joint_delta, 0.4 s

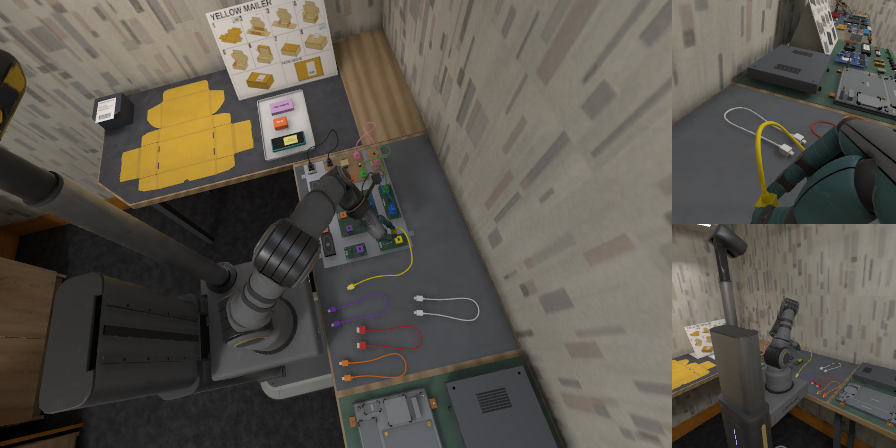R joints -5 32 45 114 108 -81 14, 437 152 119, 60 -2 -80, -5 -100 -1, 4, tips 14 26 105, 13 48 106, 5 37 55. Torso joints 530. Base. Camera 312 -133 903, -2 41 -91, 97 -22 -12

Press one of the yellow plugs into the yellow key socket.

R410614412493349486698496t500508498i501491497m500501498
